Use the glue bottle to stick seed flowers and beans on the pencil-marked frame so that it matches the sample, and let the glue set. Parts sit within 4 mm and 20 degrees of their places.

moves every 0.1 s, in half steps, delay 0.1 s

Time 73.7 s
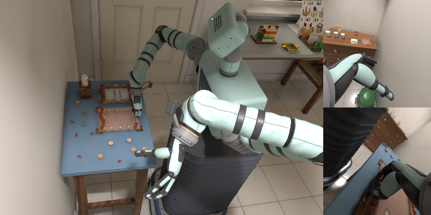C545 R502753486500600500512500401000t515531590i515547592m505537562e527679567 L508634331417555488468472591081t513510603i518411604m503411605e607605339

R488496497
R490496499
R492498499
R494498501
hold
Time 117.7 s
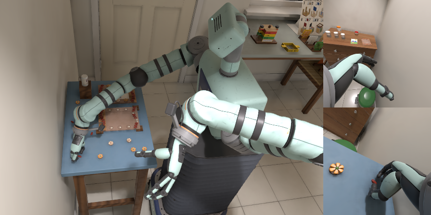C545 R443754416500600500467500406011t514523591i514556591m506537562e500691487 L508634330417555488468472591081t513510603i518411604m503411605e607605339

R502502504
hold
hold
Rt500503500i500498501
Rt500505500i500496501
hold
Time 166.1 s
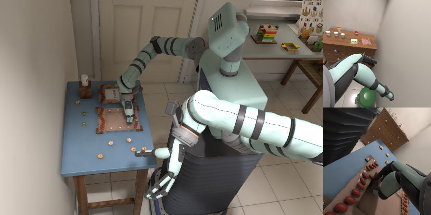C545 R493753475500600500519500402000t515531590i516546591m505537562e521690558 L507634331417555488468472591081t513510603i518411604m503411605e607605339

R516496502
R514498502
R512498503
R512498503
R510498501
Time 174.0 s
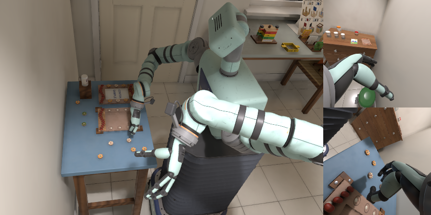C545 R495744449467595499504500400022t514516591i514563592m505537563e520705544 L507634331417555488468472591081t513510603i518411604m503411605e607605339

R496510464501512506500
R498512484500506504500
R502506496
R502500500
hold
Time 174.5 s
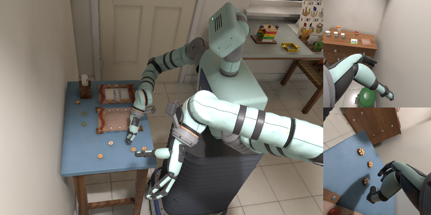C545 R494746444465594501498500400022t514516591i514563592m505537563e521710538 L508634331417555488468472591081t513510603i518411604m503411605e607605339

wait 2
R502502502
R502506502
R502514500
R502522500
R504526502498500502500
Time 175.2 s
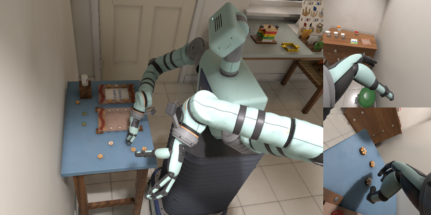C545 R494749444465594501498500400022t514516591i514563592m505537563e522711538 L508634331417555488468472591081t513510603i518411604m503411605e607605339

R504524502
R502518502
R502510500
hold
hold
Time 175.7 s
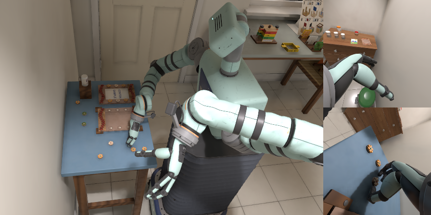C545 R494754444464593500498499400021t513516590i514563591m505537563e525713538 L508634331417555488468472591081t513510603i518411604m503411605e607605339

Rt500503500i500497500
Rt501505500i501495500
hold
Ri501495500
Ri500496500
Rt500502500i500496501
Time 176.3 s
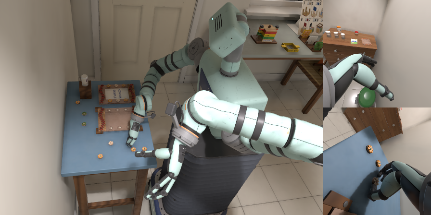C545 R494754443464593500498499400014t514521590i514557591m505537563e525713538 L508634331417555488468472591081t513510603i518411604m503411605e607605339

Ri500496501
Rt501503500i501496500
Rt501503500i501495500
Rt500499500i500499500
Rt500501499i500498499m500500498
Rt500502499m500500497
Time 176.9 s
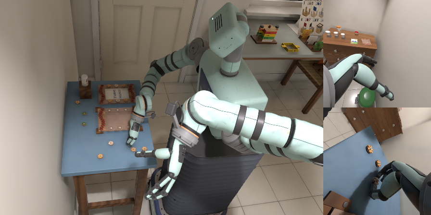C545 R494754443464593500498499400011t514522590i515554591m505537563e525713538 L508634331417555488468472591081t513510603i518411604m503411605e607605339

Ri500497499
Rm500500497
Rt500502500
hold
Rm500500497
hold
R500494502
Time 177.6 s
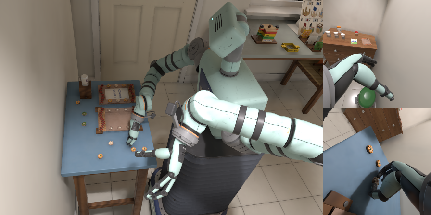C545 R494754443464593500498499400009t514524590i515554591m505537557e525713538 L508634331417555488468472591081t513510603i518411604m503411605e607605339

R498484504
R497468506500498500500
R495458511500494500500t500501499m500500501
R488460520500488500500
R481466528500484500500
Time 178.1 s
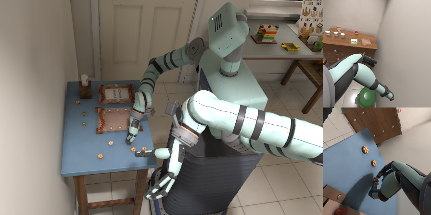C545 R493749445464593500500500400009t514524590i515554591m505537556e522710540 L507634331417555488468472591081t513510603i518411604m503411605e607605339

R474476539500478500500i500498500
R471486546500474500500
R469496546500474500500
R469502544500476500500
R474506537500480500500
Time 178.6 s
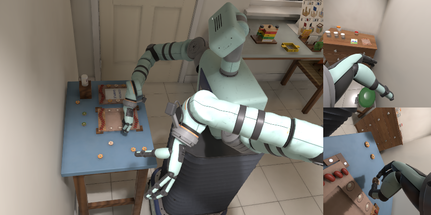C545 R485744456465593491523500403009t514524590i515554592m505537557e516693551 L507634331417555488468472591081t513510603i518411604m503411605e607605339

R481508526500484500500
R490510517500490500500
R497510508
R500508504502498500500
hold
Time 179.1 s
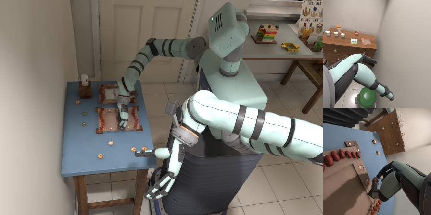C545 R481747461466593488533500406009t514524590i515554592m505537557e516691552 L507634331417555488468472591081t513510603i518411604m503411605e607605339

hold
hold
hold
R502500500
R502506502
R502514504
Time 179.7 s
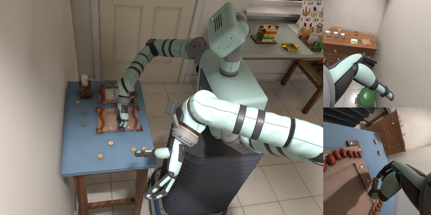C545 R481748461466593488533500406009t514524590i515554592m505537557e516691552 L508634331417555488468472591081t513510603i518411604m503411605e607605339

R502520504500500498500
R502516502
R500508502
R500502502t500501500i500499500
R502500500t500499500i500501500
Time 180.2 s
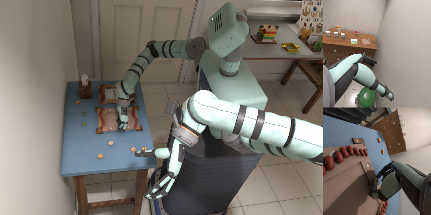C545 R481752462467594488533500406009t514524590i514554592m505537557e517693551 L507634331417555488468472591081t513510603i518411604m503411605e607605339

R502498500t500498500i500502500
Rt500497500i500503500
Rt500497500i500503500
Rt499497500i499505500
hold
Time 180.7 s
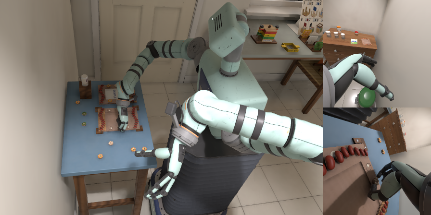C545 R481753462467594488533500406015t514520590i514558591m505537557e517693551 L507634331417555488468472591081t513510603i518411604m503411605e607605339

Ri499504500
Ri500501500m500500502
Rm500500504
Rm500500504
Rt501500500m500500503
Rm500500502
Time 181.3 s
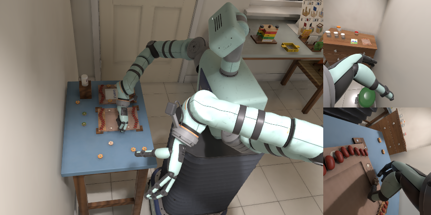C545 R481753462467594488533500406018t513519590i514561592m505537561e517693551 L508634331417555488468472591081t513510603i518411604m503411605e607605339

hold
R502496500t500497500i500502500
R502488500
R502480498498502500500
R497468488498506500500
R493460477500510502500
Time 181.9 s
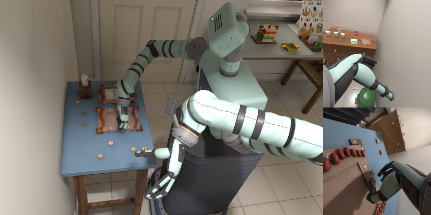C545 R481749460466593488531499405021t514516590i514563592m505537562e516692551 L508634331417555488468472591081t513510603i518411604m503411605e607605339

R489464461500518502500
R482474448500524500500
R478486436500528502500e479536442
R478494430500530502500
R481500438498528502500
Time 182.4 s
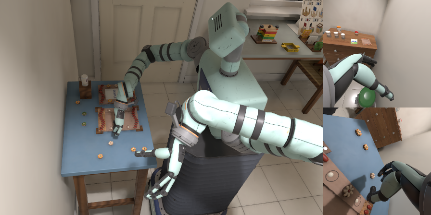C545 R476744447464593496512500401021t514516590i514563592m505537562e511695542 L507634331417555488468472591081t513510603i518411604m503411605e607605339

R486506451498522504500
R492510471500514502500
R496510486500506502500
R499506494500502502500
hold
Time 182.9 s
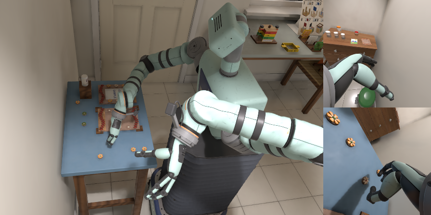C545 R473746438462593501497500400021t514516590i514563592m505537562e510703530 L508634331417555488468472591081t513510603i518411604m503411605e607605339

hold
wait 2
R502500502
R504506502
R504516502
R504522502
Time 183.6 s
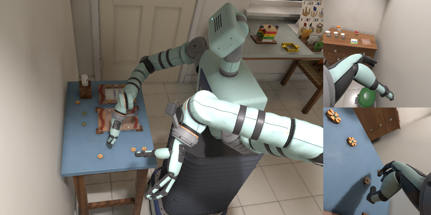C545 R473748438462593501497500400021t514516590i514563592m505537562e511704530 L508634331417555488468472591081t513510603i518411604m503411605e607605339

R504524502498500500500
R504524502
R502516502
R502510502
R502504502
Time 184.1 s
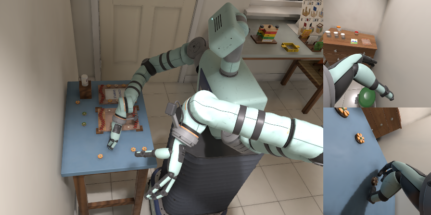C545 R474754438462593500497499400021t514516590i514563591m505537562e513707529 L508634331417555488468472591081t513510603i518411604m503411605e607605339

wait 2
Rt500503500i500497500
Rt500505500i500495500
hold
Ri500495500
Rt500502500i500496500
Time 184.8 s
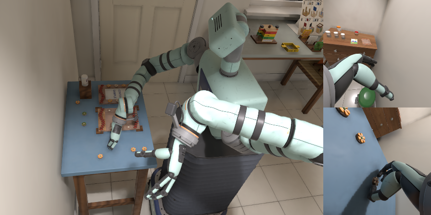C545 R474754437462593500497499400015t514520590i514559591m505537562e513707529 L508634331417555488468472591081t513510603i518411604m503411605e607605339

Ri500496500
Rt501502500i501496500
Rt501503501i501496501
Rt501503500i501496501
Rt500500499i499500500
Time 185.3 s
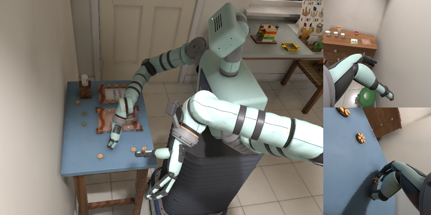C545 R474754437462593500497499400011t514522591i515554591m505537562e513707529 L508634331417555488468472591081t513510603i518411604m503411605e607605339

Rt500502499i500498499m500500498
Rm500500497
Rt500503499i500497499
Rm500500497
hold
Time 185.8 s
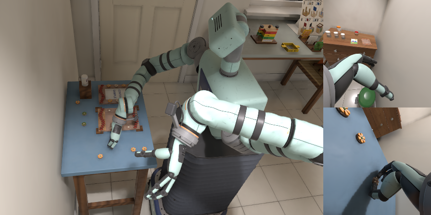C545 R474754438462593500497499400009t514524590i515554591m505537558e513707529 L508634331417555488468472591081t513510603i518411604m503411605e607605339

Rm500500497
hold
R502498502
R502490502
R500480504
R502466514500502500500t500501500
R504456530m500500501
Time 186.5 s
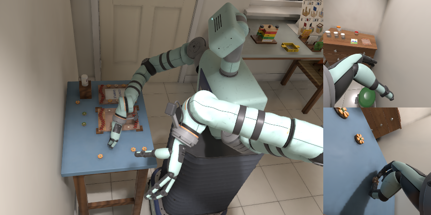C545 R474752438462593500497499400009t514524590i515554591m506537556e512705531 L507634331417555488468472591081t513510603i518411604m503411605e607605339

R504454552500504500500
R503460574500508500500
R505472592500510500500
R504484604500510500500
R505492610500510500500
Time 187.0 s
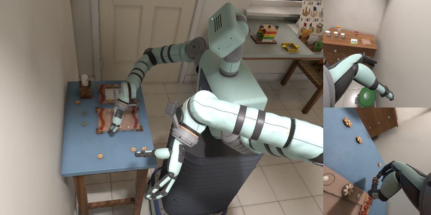C545 R474742457462593503491499400009t514524590i515554591m505537557e517696550 L508634331417555488468472591081t513510603i518411604m503411605e607605339

R505498610500510500500t500502499
R504504604500510500500m500500499
R505510594502508500500
R505514576502506500500t500501499
R503518556500506500500
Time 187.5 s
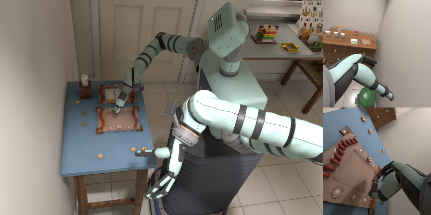C545 R475743485462592506482499402009t514524590i515554591m506537556e530684567 L508634331417555488468472591081t513510603i518411604m503411605e607605339

R502518532m500500501
R502514516
R503506506
hold
hold
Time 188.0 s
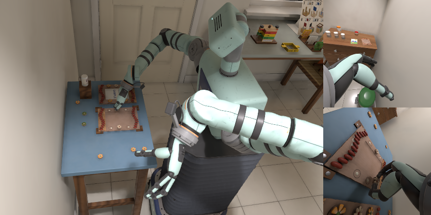C545 R475747491463592507480499402009t514524590i515554591m505537557e532683569 L507634331417555488468472591081t513510603i518411604m503411605e607605339

R502498500
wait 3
R502502500
R502506500
R504514500502500498500
R504520500
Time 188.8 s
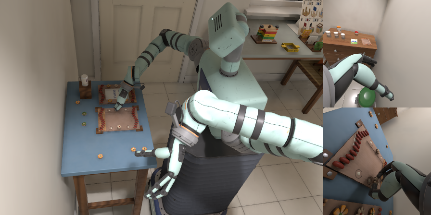C545 R475750491463593507480500402009t514524590i515554591m505537557e532685568 L508634331417555488468472591081t513510603i518411604m503411605e607605339

R504514500
R502508500t500501500i500498500
R502504500t500501500i500499500
Rt500499500i500501500
Rt500498500
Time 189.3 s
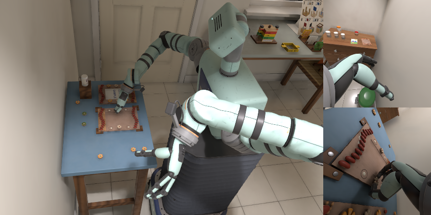C545 R475753491463593507480500402010t514523591i515554591m505537557e533687568 L508634331417555488468472591081t513510603i518411604m503411605e607605339

Rt500498500i500502500
Rt500497500i500503500
Rt499496500i499505500
Rt499496500i499505500
hold
Rt500499500i500501500
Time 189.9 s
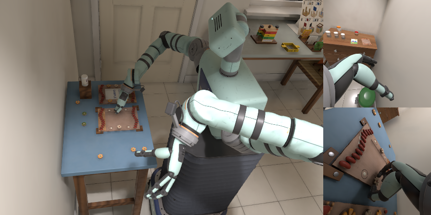C545 R475753491464593507480500402017t513519590i514559591m505537557e533687568 L508634331417555488468472591081t513510603i518411604m503411605e607605339

Ri500499500
Rt501501500i500499500m500500502
Ri500500501m500500504
Rm500500504
hold
R502496500t500498500i500503500
R502488498t500497500m500500501e504506500
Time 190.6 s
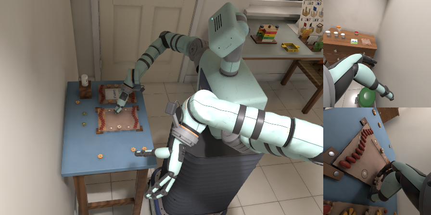C545 R475753491464593507480500402018t514518590i514561592m505537561e533687568 L507634331417555488468472591081t513510603i518411604m503411605e607605339

R503480496500500502500e504502502
R507470487500500504500t500499500m500500501
R511460473500498504500
R520460449500496502500
R530466428500494502500
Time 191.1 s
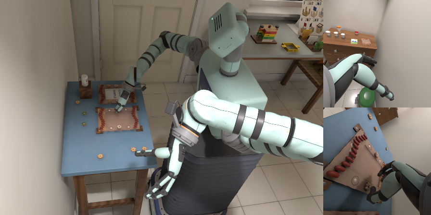C545 R477746487462592507481500402022t514516590i514563592m505537562e533687568 L508634331417555488468472591081t513510603i518411604m503411605e607605339

R534474413500492502500
R537482405500492502500
R539488401500492500500
R541494401500492500500
R541496403500492500500
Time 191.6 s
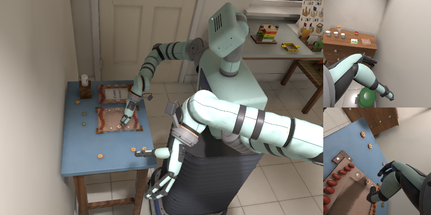C545 R488741459460592505489501401022t514516590i514563592m505537562e523702551 L507634331417555488468472591081t513510603i518411604m503411605e607605339

R539498403498492500500
R535504407498492498500
R534508417500492496500
R528510434500494496500
R520512451499496494500
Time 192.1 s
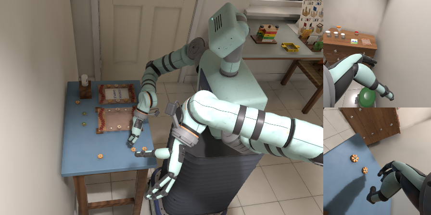C545 R498743435462592502496501400022t514516590i514563592m505537562e519713529 L508634330417555488468472591081t513510603i518411604m503411605e607605339

R513514472
R507512489498498496500
R504506498
hold
hold
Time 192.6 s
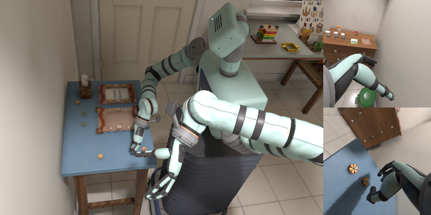C545 R499746431465594501497500400022t514516590i514563592m505537562e519714526 L508634331417555488468472591081t513510603i518411604m503411605e607605339

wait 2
R502500502
R502506502
R504514502
R504522504
R504524504
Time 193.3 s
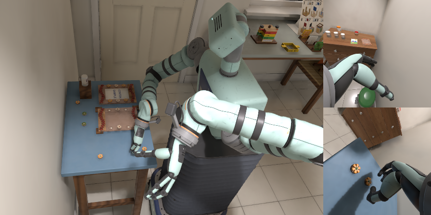C545 R500750431465594501497500400022t514516590i514563592m505537562e520715526 L508634331417555488468472591081t513510603i518411604m503411605e607605339

R504524502
R504518502
R502508502
R500502502
hold
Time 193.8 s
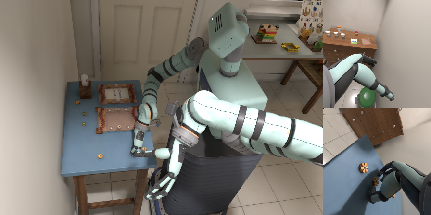C545 R500754431465594501497500400022t514516590i514563591m505537562e522717526 L508634331417555488468472591081t513510603i518411604m503411605e607605339

hold
Rt500503500i500497500
Rt500505500i500495500
hold
Ri501496500
Rt501502500i501496501
Ri501496501
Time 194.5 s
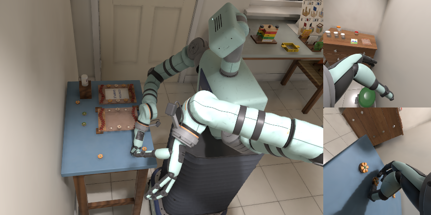C545 R500754431465594501497500400015t514520590i514558591m505537562e522717526 L508634330417555488468472591081t513510603i518411604m503411605e607605339

Rt500502500i500496501
R502500502t500503500i500495500
Rt500503500i500495500
Rt500499500i500499500
Rt500502499i500498499m500500499
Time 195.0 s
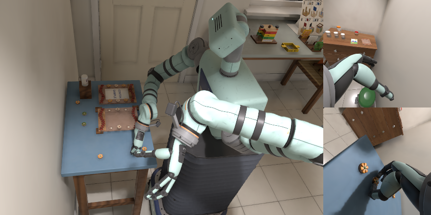C545 R500754431465594501497500400010t514523591i515554592m505537562e522717526 L508634330417555488468472591081t513510603i518411604m503411605e607605339

Rm500500497
Ri500497499
Rt500503499m500500497
Rm500500497
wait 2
R500492502
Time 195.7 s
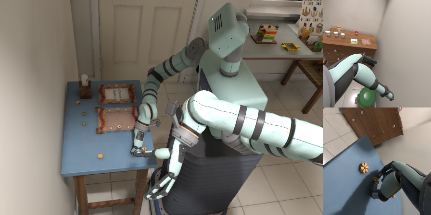C545 R500754431465594501497500400009t514524590i515554591m506537557e522717526 L508634331417555488468472591081t513510603i518411604m503411605e607605339

R500482504
R499468510500498500500t500501499m500500499
R498458518500494500500t500501500
R492458533500490500500
R488464552500484500500m500500501
